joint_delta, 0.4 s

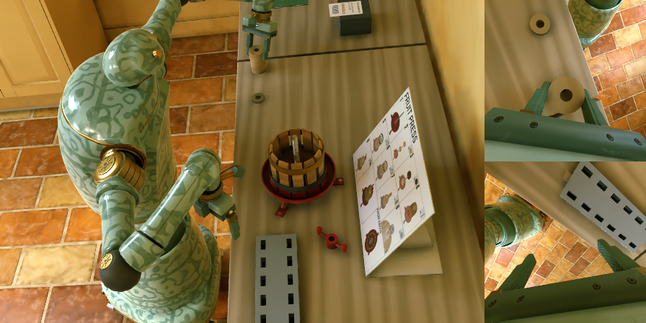R joints 130 81 -87 130 -121 139 -51, 362 -343 196, 0 0 -100, 78 -63 0, 110. L joints 124 86 -111 98 -108 117 -147, 405 456 69, -19 -32 -93, -86 50 0, 53. Torso joints 209. Base. Camera 661 -1294 1489, -14 66 -74, 99 6 -13

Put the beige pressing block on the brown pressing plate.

R499500500499500500499500 L527475544535501556547490 B500500500
